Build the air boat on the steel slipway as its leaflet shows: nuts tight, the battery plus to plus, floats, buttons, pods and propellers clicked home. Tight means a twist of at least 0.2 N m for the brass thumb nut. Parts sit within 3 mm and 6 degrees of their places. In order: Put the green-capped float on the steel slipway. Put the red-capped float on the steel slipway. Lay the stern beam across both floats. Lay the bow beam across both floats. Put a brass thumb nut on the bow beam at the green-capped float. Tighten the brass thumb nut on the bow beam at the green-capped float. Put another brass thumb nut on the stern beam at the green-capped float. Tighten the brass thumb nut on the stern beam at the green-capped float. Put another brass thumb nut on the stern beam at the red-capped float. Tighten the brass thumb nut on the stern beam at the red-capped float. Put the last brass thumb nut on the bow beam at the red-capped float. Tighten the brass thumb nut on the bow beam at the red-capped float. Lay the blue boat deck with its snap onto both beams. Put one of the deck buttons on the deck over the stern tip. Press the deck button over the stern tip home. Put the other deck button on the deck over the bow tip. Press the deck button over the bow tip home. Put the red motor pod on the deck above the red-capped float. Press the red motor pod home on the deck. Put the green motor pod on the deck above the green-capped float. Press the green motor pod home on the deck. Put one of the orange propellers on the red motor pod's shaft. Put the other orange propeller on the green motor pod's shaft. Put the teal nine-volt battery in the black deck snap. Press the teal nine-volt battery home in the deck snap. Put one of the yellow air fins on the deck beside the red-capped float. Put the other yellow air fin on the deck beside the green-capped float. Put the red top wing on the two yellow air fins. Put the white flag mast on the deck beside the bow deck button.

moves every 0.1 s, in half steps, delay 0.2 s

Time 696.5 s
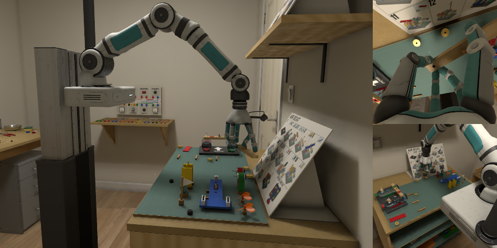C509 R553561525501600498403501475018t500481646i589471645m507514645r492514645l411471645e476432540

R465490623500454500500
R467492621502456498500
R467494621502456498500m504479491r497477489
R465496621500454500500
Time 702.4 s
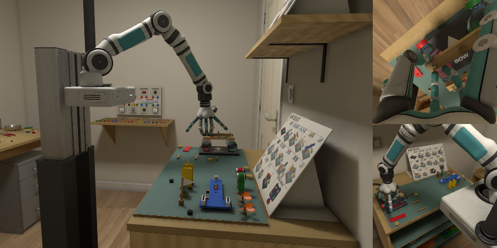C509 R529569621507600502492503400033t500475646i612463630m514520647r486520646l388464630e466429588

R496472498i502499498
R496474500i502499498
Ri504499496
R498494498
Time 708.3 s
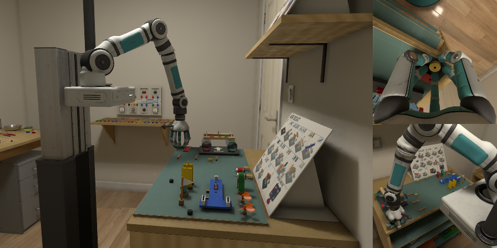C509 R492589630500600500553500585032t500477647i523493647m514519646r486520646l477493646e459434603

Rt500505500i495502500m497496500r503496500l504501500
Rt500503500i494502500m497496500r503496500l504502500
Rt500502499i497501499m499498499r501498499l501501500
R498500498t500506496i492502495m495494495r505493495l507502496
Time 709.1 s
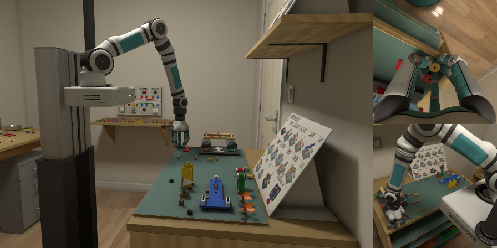C509 R492589630500600500553500585020t500483646i517495647m511515646r489515646l483494646e459434603

R507432495500476500500l513505493
R519416494500458500500t500510494i485506491
R545410493500442500500
R566418489500430500500
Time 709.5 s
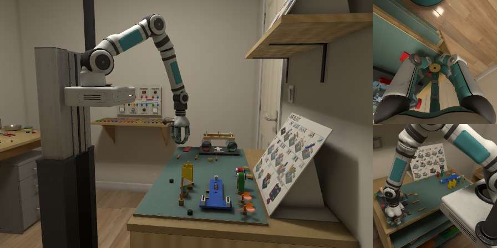C509 R493581630500600500544500590020t500484646i516495647m510515646r489515646l483494646e456427600

R580438486500424500500
R584460485500422500500
R586474485500422500500
R588482485498422500500
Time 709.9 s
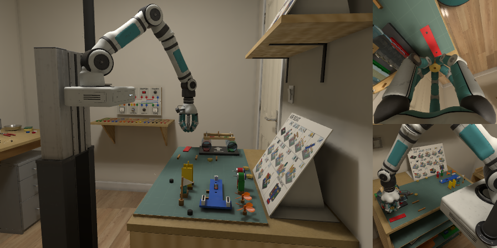C509 R506564628500600500495500600020t500484646i516495646m510515646r489515646l483494646e455420592

R588486485498422500500
R586490485500422498500
R586492485502422498500
R586494485500422498500t500510495m493486492r510486491l513506493
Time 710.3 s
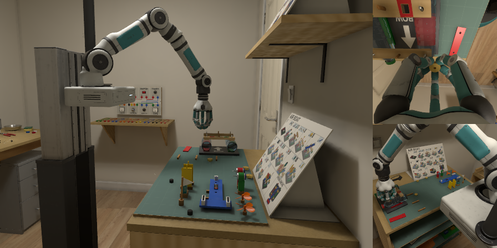C509 R526560625499600499440500580020t500484646i516495646m510515646r489515646l483494646e463425589

R588494485500422498500
R586496485500424498500
R582496485500426500500
R570500487500436500500
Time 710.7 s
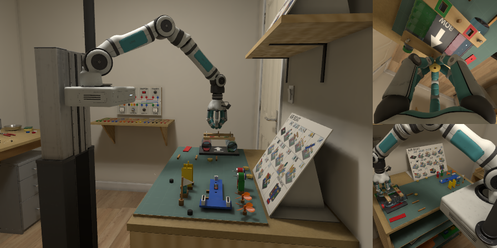C509 R545559622500600500406500533020t500483646i516495647m511515646r489515646l483494646e471435586

R547506491500456498500
R525508495500474498500
R508502497
R500498498502498498500
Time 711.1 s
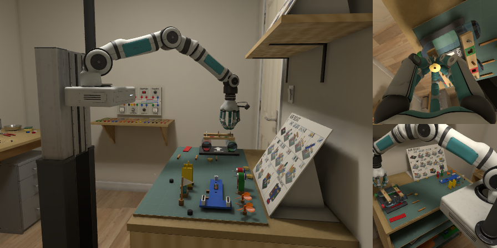C509 R561559619499600500401499488020t500483646i516495647m511514646r489515646l483495646e478448585

hold
Ri486507491m492487492r509486491l513505492
R498498498
R498502498
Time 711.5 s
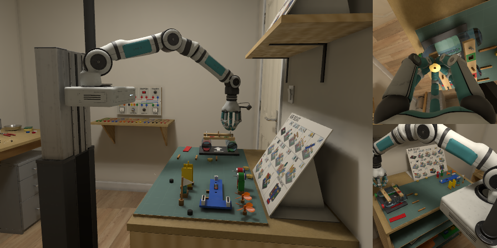C509 R562560619500600500401500483020t500483646i516495647m511514646r489515646l483495646e478449585

R498504498
R498504498
R498504498500500500500
R496506498
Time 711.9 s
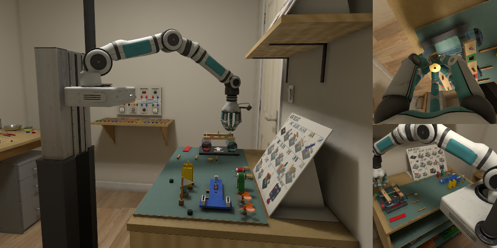C509 R562561619500600500401500483020t500483646i516495647m511515646r489515646l483494646e479450585

R496506498
R496504498
hold
hold
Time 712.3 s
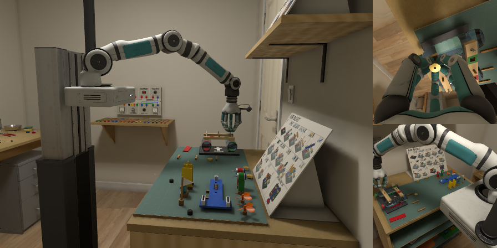C509 R562563619500600500401500483020t500484646i516495647m511515646r489515646l483494646e479451585

R496506500
R496512500498506500500
R496508500498544500500
R496498498500584500500
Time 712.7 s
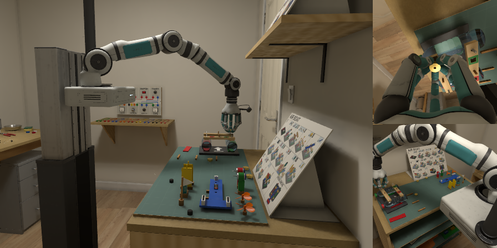C509 R562564619500600500401500483020t500483646i516495647m511515646r489515646l483494646e479451585

R496498498500602500500
R496498498500604500500
R496498500500606498500
R496498500500606498500
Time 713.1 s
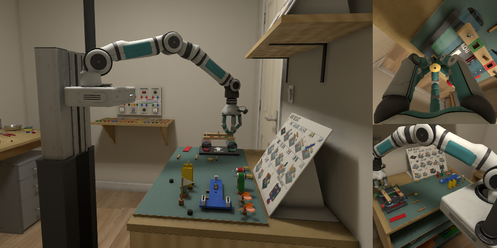C509 R562565619500600499406500534019t500483646i517495647m511514646r490515646l483495646e479452585

R498498500500606500500
R498498500500604500500
R498498498500604500500
R498498498500606498500
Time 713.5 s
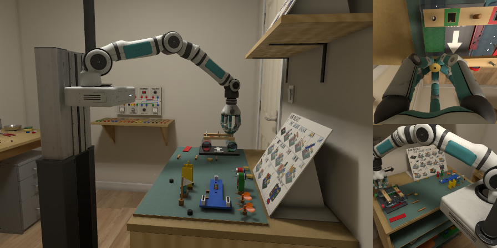C509 R562565619500600499459501591019t500483646i517495647m511514646r490515646l483495646e479452585

R498498498500606498500
R498498500502606500500
R498498498502606500500
R498498498500604500500
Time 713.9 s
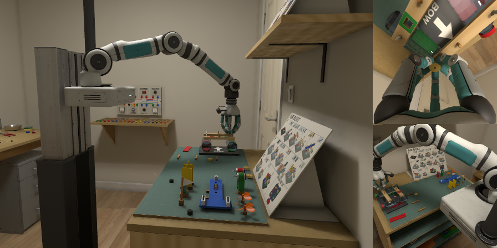C509 R562565619500600499536501593019t500483646i517495647m511514646r490515646l483495646e479452585

R498498498500604498500
R498498498500606498500
R498498498500606500500i485506491m490488492r507486491l512505493
R498498498500606500500
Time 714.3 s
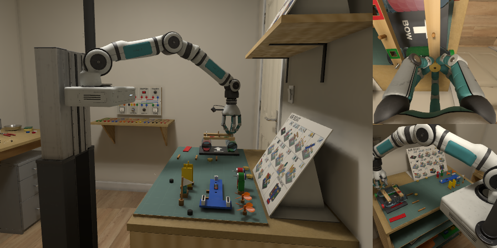C509 R562565619500600500592500540019t500483646i517495647m511514646r490515646l483495646e479452585

R498498498500606500500
R498498498500604500500
R498498496500604498500
R498498496500606498500
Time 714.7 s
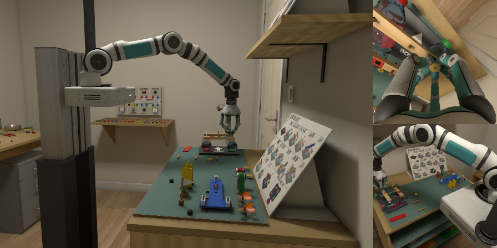C509 R562565620500600500592500462019t500483646i517495646m510514646r489515646l483494646e479452585

R498496498500606500500
R498498498500606500500
R496498496500606500500
R496496496500604500500
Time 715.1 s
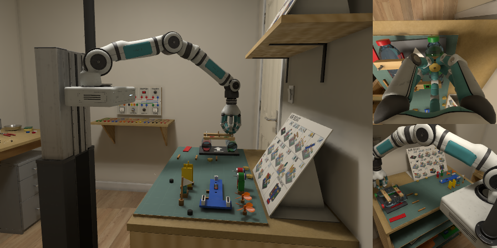C509 R562565620500600500538500407019t500483646i516495646m510514646r489515646l483494646e479452585

R496498498500604500500
R496498498500606500500
R496496498500606500500
R496496498498578500500
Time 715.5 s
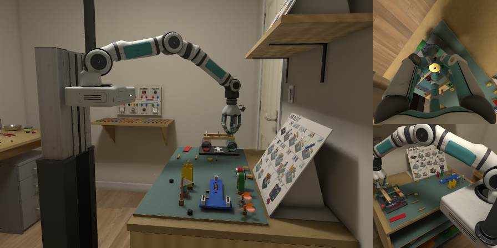C509 R562565619500600500461500408019t500483646i516495646m510514646r489515646l483494646e479452585

R496496498498534500500
R496496498500508500500i485505491m492487492r509487491
hold
Ri486505492m493488492r508487492
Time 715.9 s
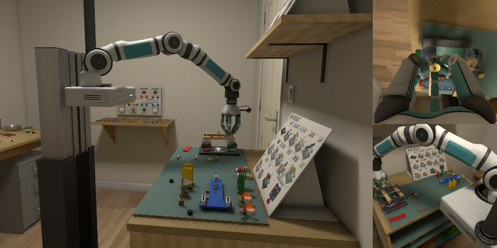C509 R562565619500600499418499442019t500483646i516495646m510514646r489515646l483494646e479452585

Rt500505498i493503497m496494497r504494497l506503497
Rt500499500i500501500m499500500r499500500l500500501
R496498498i501500500m500501500l499500500
Rr500500499
R496498498500472500500t500500499i501500499m500501499r500501499l499500499
R498498498500430500500t500499499i501500499m501501499r499501499l499500499
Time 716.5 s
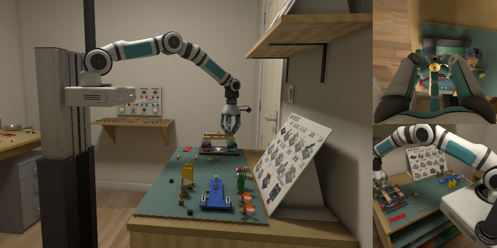C509 R562565619500600500418500443023t500481647i518494647m511515647r488516647l481493647e479452585

R498498500500404500500t500494499i505499499m503504499r497504500l495499499
R496498500500396500500t500494500m503504500r497504501l495499500
R496496498500394500500i504499500m502503501l496499501
R498496498502394500500t500499501i502499501m501501501r500501501l499500501
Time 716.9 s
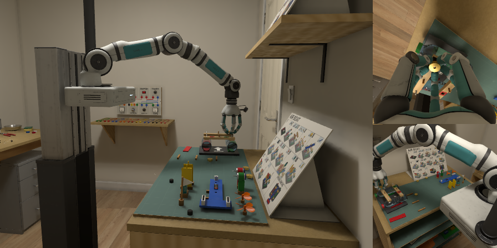C509 R562565619500600499459499409028t500478646i520494646m512518645r487518646l479493645e479453585

R498498498502394500500
R498498498500396500500t500501500
R498496498500396500500
R498496498500394500500
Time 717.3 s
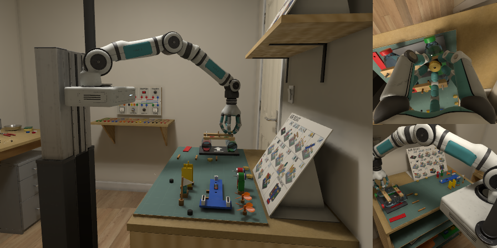C509 R562565619500600500537500407033t500475647i523493647m514520646r486520647l477492646e479452585

R496498498500394500500
R496498498500396500500
R498496498500396500500
R498496498500394500500
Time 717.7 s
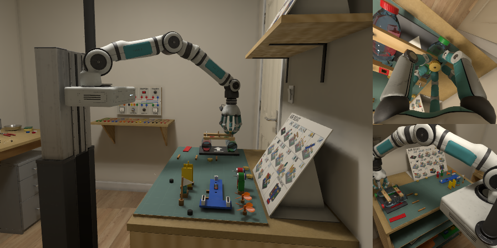C509 R562565619500600499592500461033t500476647i523493647m514520646r486520647l477492646e479452585

R498498500500394500500
R498498500500396500500
R496498498500396500500
R496498498500394500500
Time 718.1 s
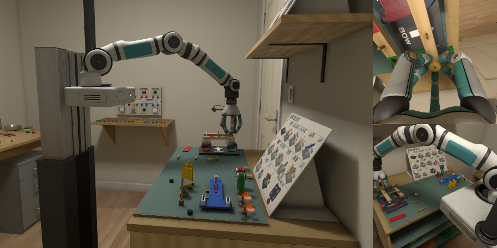C509 R562565619500600500592500539033t500476647i523493647m514520646r486520647l477492646e479452585

R498496498500394500500
R498496498500396500500
R498498498500396500500
R496498498500394500500
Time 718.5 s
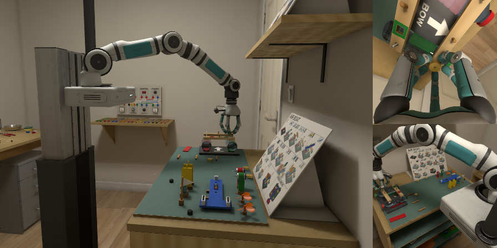C509 R562565619500600500537500593033t500476647i523493647m514520646r486520647l477492646e479452585

R496498498500394500500
R498496498500396500500
R498496498500396500500
R496498498500394500500
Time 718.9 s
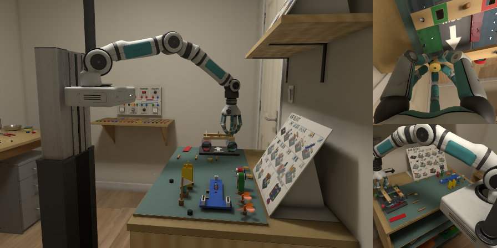C509 R562565619500600500460500592033t500476647i523493647m514520646r486520647l477492646e479452585

R496498500500394500500
R498496500500396500500
R498498498500396500500
R496498498500408500500
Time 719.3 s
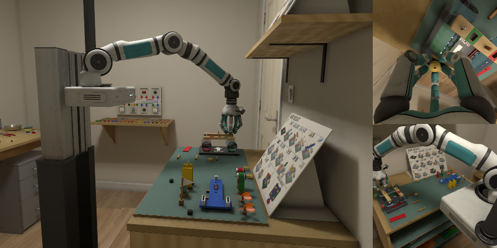C509 R562565619500600500406500535033t500476647i523493647m514520646r486520647l477492646e479452585

R496498498500446500500
hold
hold
R498498498t500501500i499500500r501499500
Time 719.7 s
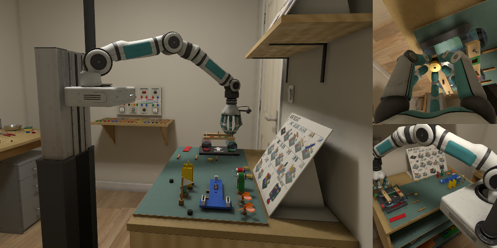C509 R562565619500600499401500483033t500476647i523493647m514520646r486520647l477492646e479452585

Rt500504500i496501500m498497500r503496500l503501500
Rt500505500i495502500m497496500r503495500l504501500
R498498498500508500500t500505500i495502500r503495500l504501500
R498498498500544498500t500505500i494502500m497496500r503495500l504502500
R496498498500584498500t500504500m497496500r501499499l504502500
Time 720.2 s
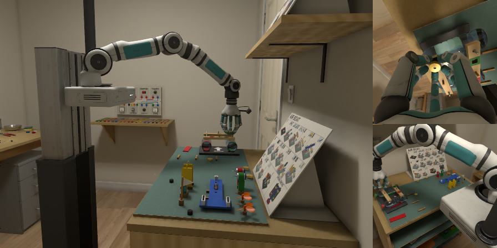C509 R562565619500600499401500483027t500479647i521493647m513518647r488517647l479493646e479453585

R496498498500602500500t500500499i499500499m499499500l505502500
R498498500500604500500t500505497i493503496m496495496r505492495l506502497
R498498500500604500500t500510494i486505491m492489492r509486491l512503492
R498498498500606498500t500514493i481507489m489485489r511481489l517505489
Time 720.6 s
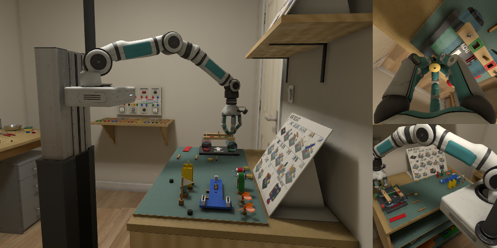C509 R562565619500600500406500535022t500482647i518494648m511515647r489517647l482494647e479452585

R498496498500606498500i481507489r510483489l515505490
R498496498500604500500l515505491
R498496498500606500500i482506489
R498496498500606500500i482505489
